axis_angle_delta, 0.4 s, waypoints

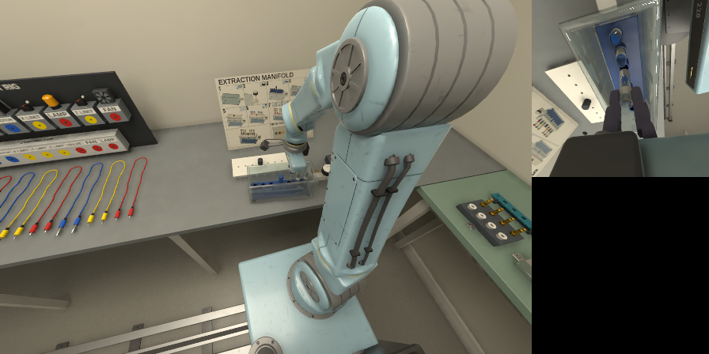R 396 -28 134, 0 -1 -100, -99 15 0, 15. Base. Head -15 52. Camera 13 165 608, 60 -16 -79, -26 -97 0

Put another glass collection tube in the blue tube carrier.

position: 0.0 -0.1 -1.0; rotation: 0.13 -0.65 0.75 0.2; gripper: 1.1
base: 0.0 0.0 0.0
